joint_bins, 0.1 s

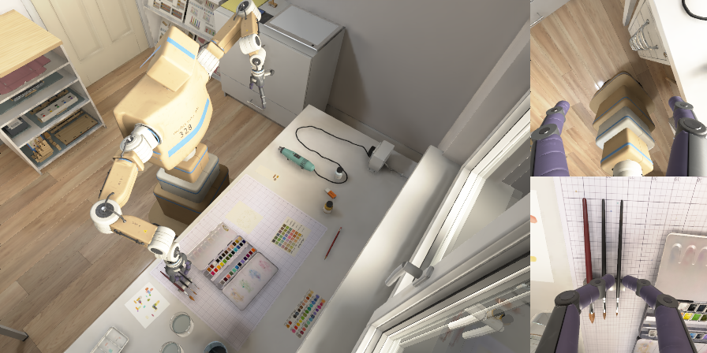R joints 110 79 -114 89 -78 1 25, 340 -565 38, 8 -2 -100, 25 97 0, 9, tips 0 -13 146, 0 12 146. L joints 150 58 -125 141 -79 29 -53, 264 344 176, 0 0 -100, 77 -64 0, 126, tips 0 75 146, 0 -74 147. Torso joints 394. Base. Camera 775 -842 1406, -19 51 -84, 92 39 2

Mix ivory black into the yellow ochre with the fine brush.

124 126 128 126 131 127 141 18 128 128 128 128 128 128 128 128 128 128 128 128 128 255 128 128 128 128 128 128 128 128 128 128
